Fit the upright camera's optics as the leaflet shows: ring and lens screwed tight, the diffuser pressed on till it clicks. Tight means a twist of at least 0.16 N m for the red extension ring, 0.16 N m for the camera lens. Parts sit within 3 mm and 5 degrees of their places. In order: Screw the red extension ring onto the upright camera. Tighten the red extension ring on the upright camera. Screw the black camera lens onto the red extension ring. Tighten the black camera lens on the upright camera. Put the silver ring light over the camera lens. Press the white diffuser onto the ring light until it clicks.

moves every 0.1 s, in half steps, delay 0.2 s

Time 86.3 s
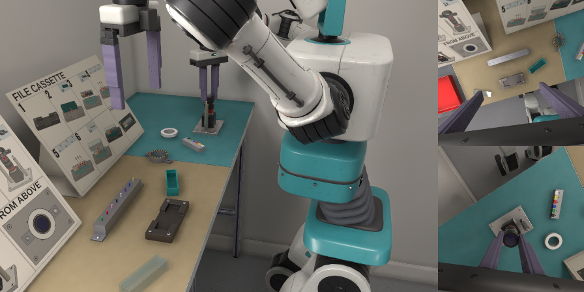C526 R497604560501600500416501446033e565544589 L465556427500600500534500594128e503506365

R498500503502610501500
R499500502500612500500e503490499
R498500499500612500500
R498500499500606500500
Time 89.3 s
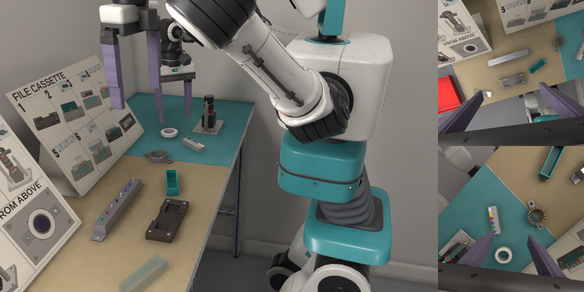C526 R470607516501600500413501451076e530543564 L465556428500600500534500594128e503506365

R464534438498446503500
R477530464500468504500
R491526488501488503500
R498514499
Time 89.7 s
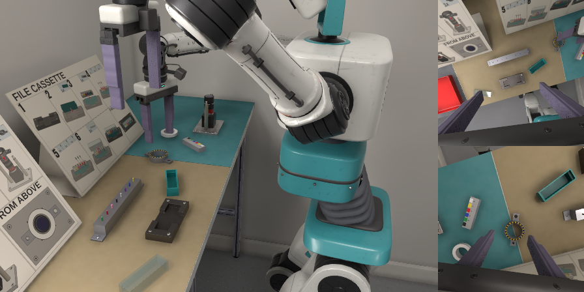C526 R461614501501600500444500417076e520547548 L465557427500600500534500594128e503506365

R499504502
hold
hold
R498516499
R499534497
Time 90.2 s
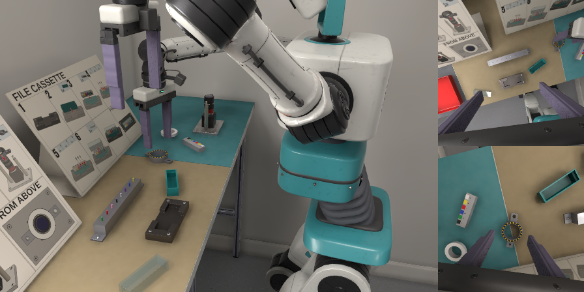C526 R460617500500600500446500416076e519549546 L465556427500600500535500594128e503506365

R499542497
R499542497
R498538499
R500532500
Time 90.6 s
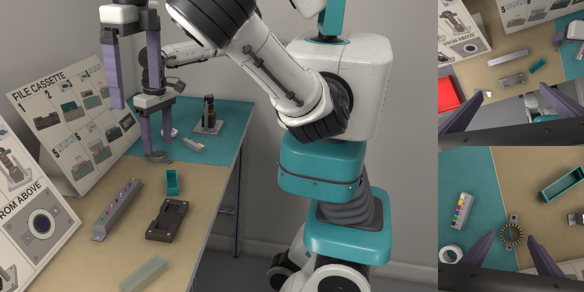C526 R460623500500600500446500416076e519552546 L465557427500600500534500594128e503506365

R500518500
hold
hold
hold
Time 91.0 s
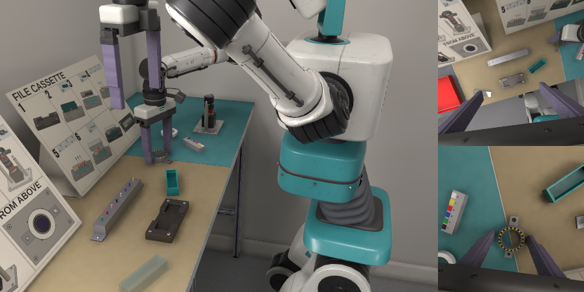C526 R460630500500600500446500416076e519555546 L465556427500600500534500594128e503506365

R500500500500498500460
R500500500500498500460
R500500500500500500460
R500500500500500500460
R500500500500500500490
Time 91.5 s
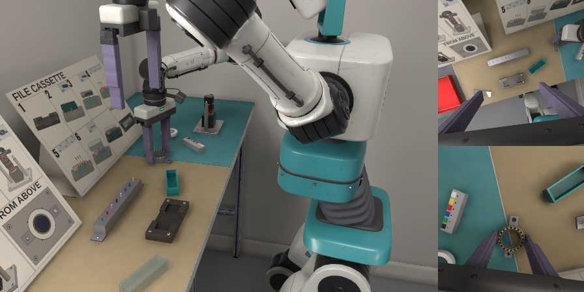C526 R460630500500600500446500416057e519555546 L465556427500600500534500594128e503506365

R500500500500500500490
R500484500500500500490
R500458500
R502432504500498500500
R507414511500490500500
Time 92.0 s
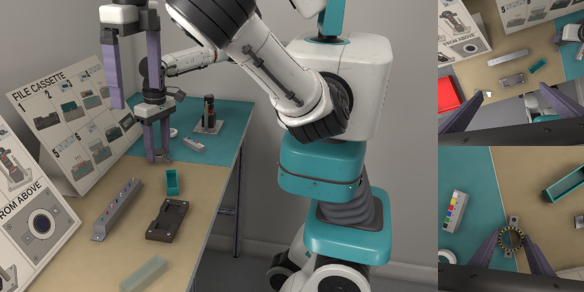C526 R460627500500600500446500416057e519555546 L465557428500600500534500594128e503506365

R518414529498474499500
R530428552498454499500
R541448569501438498500
R545464579501430498500
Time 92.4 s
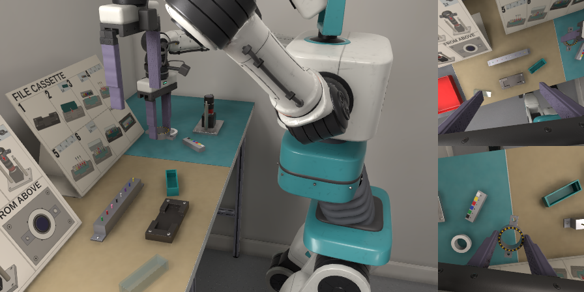C526 R463610504500600499459499409057e521546550 L465557427500600500534500594128e503506365

R548474581501426498500
R548478581500426500500
R548478581501426498500
R548476581499426497500
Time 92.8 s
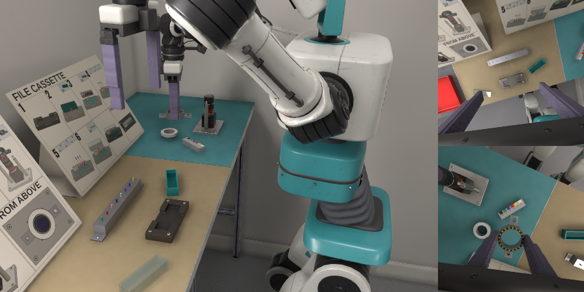C526 R473602521499600500512500401057e531543565 L465557427500600500534500594128e503506365

R548476581501426498500
R548476581501426498500
R548476581501426498500
R549478583501426498500e566494538
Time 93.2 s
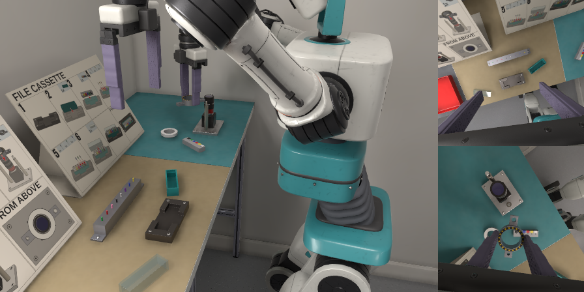C526 R484597539499600500563500422057e544543578 L465556428500600500534500594128e503506365

R546486577500430500500
R540498567500438500500
R529512546501456498500
R511520520501480498500
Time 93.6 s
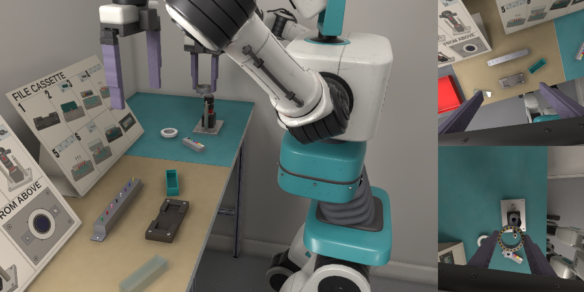C526 R494593556499600499594500466057e559543586 L465556427500600500534500594128e503506365

R501518503
R500510500
R500502500500500500500
hold
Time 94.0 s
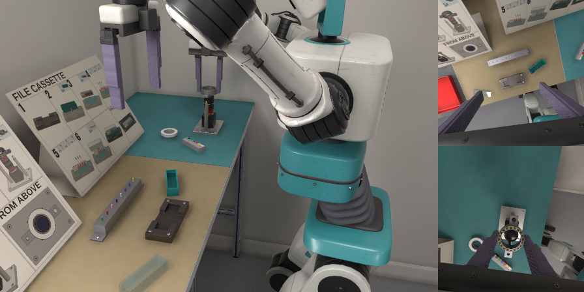C526 R496597560500600500598500480057e564546589 L465556427500600500534500594128e503506365

hold
R501512498500498500500
R501522498
R500520500
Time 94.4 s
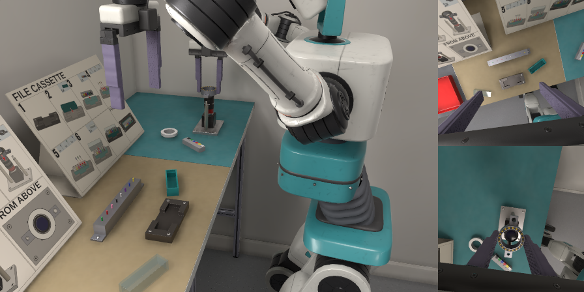C526 R496597560500600500598500480057e564546589 L465556427500600500534500594128e503506365

R500514500
hold
R500504500
hold
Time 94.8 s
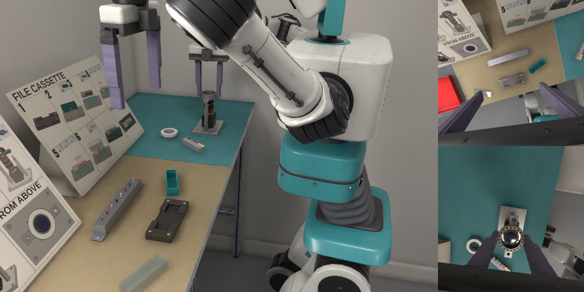C526 R497601560500600500598500480057e564547589 L465556427500600500535500594128e503506365

hold
R500506500
R500512500
R500514500
R500514500
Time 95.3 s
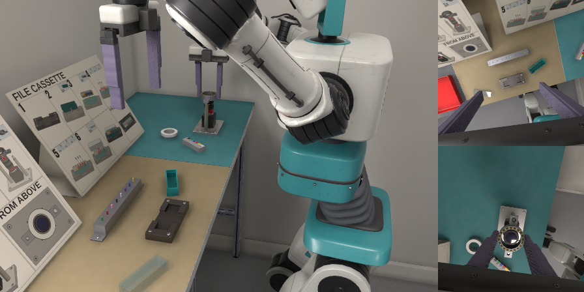C526 R497602560500600500598500480057e565548589 L465556427500600500535500594128e503506365

hold
hold
hold
R500504500500500500515
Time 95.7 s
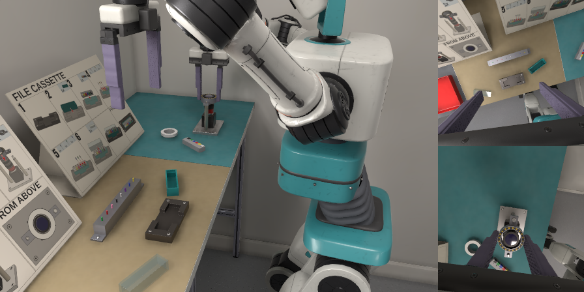C526 R497604560500600500598500480057e565549589 L465556427500600500534500594128e503506365

hold
hold
hold
hold
R500500500
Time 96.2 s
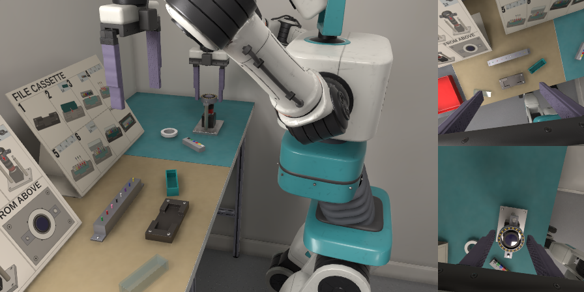C526 R497604560500600500598500480072e565549589 L465557428500600500534500594128e503506365

R500488500
R500464500
R489446499500500500504
R471440498
R446460497
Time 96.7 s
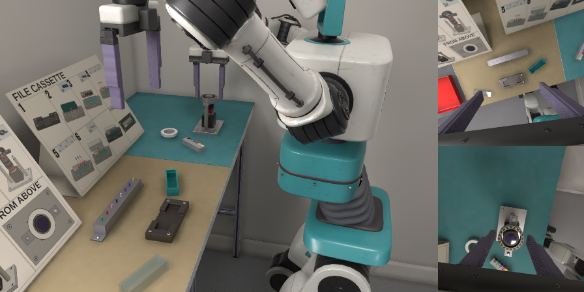C526 R497601560500600500598500480072e565548589 L465556428500600500534500594128e503506365

R422498495
R411526491
R410538483
R425538482
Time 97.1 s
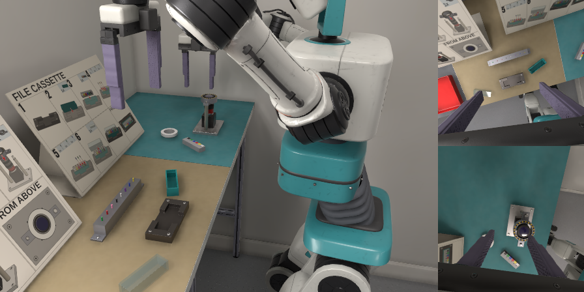C526 R486593559500600499598500480076e554544584 L465556427500600500534500594128e503506365

R447530484
R465524485
R475518488
R475524479
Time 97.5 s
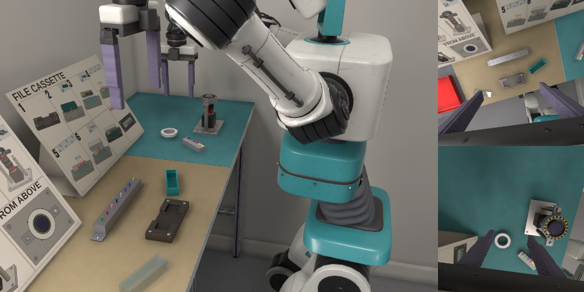C526 R470600556501600499598499480076e541546575 L465557427500600500534500594128e503506365

R470540460
R475552447
R491554444
R503546458
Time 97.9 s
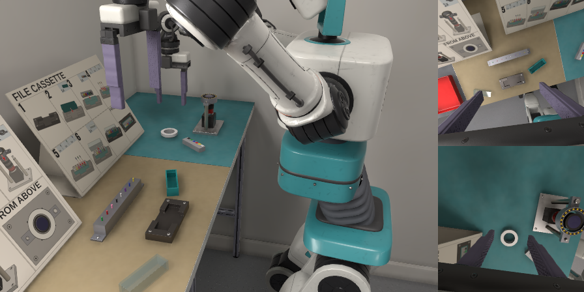C526 R464606550500600500598500480076e535549571 L465556428500600500535500594128e503506365

R505532480
R501518494
R500508500
hold
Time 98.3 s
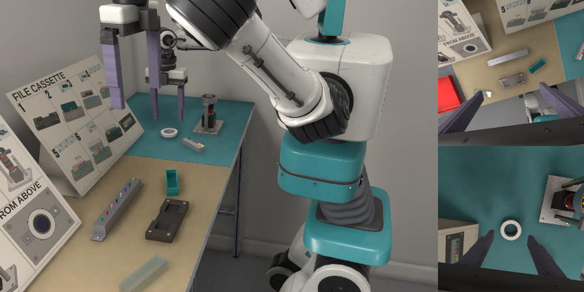C526 R463616542500600500598500480076e533553568 L465556427500600500535500594128e503506365

hold
hold
R501522503e502504501
R500546504e501512503
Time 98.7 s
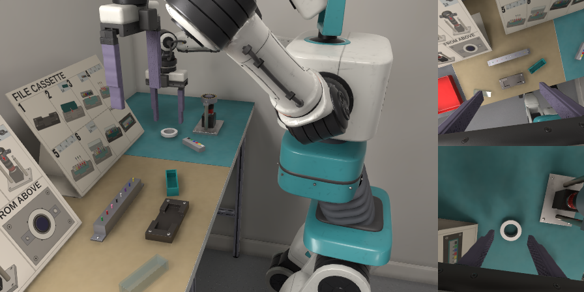C526 R463617542500600500598500480076e533554568 L465556427500600500534500594128e503506365

R500554504
R499544502
R499524502
R500508500
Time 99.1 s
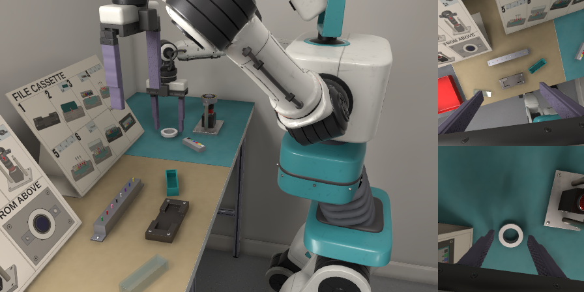C526 R463626542500600500598500480076e533556569 L465557427500600500534500594128e503506365

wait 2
R500500500500500500460
R500500500500500500460
R500500500500500500460
hold
R500500500500500500460
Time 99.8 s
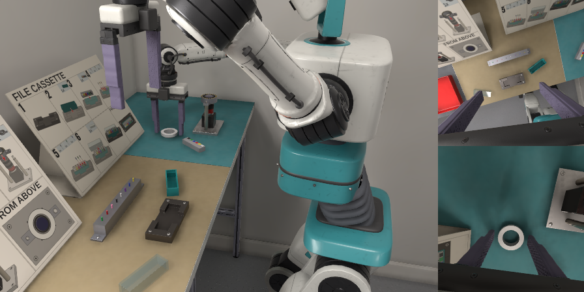C526 R463628542500600500598500480076e533558569 L465556427500600500535500594128e503506365

R500500500500500500490
R500496500500500500490
R500472500500500500490
R502446501
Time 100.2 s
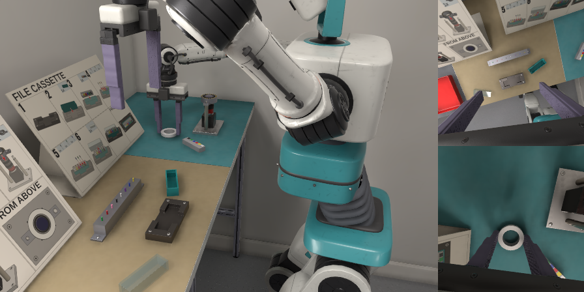C526 R463628542500600500598500480057e533558569 L465556427500600500535500594128e503506365

R507424504
R516412509
R533414519
R553424528
